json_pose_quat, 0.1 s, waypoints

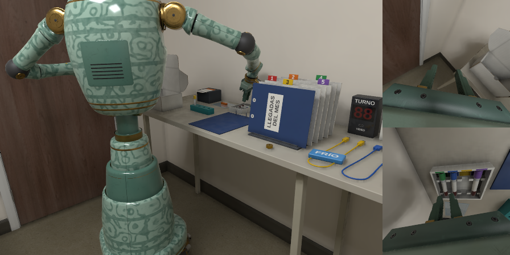R 393 -580 62, 38 15 -91, -73 66 -20, 16. L 438 264 164, 78 -24 -58, -18 -97 17, 45. Base. Camera -1213 -380 437, 95 7 -32, 6 -100 -5
{"right": {"position": [0.393, -0.580, 0.062], "rotation": [0.208, -0.413, 0.886, -0.015], "gripper": 0.016}, "left": {"position": [0.438, 0.264, 0.164], "rotation": [0.118, 0.887, -0.040, 0.445], "gripper": 0.045}, "base": [0.000, 0.000, 0.000]}

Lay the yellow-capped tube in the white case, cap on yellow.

{"right": {"position": [0.382, -0.546, 0.090], "rotation": [0.152, -0.507, 0.843, -0.096]}, "left": {"position": [0.438, 0.265, 0.163], "rotation": [0.122, 0.887, -0.034, 0.444]}, "base": [0.001, -0.001, 0.000]}
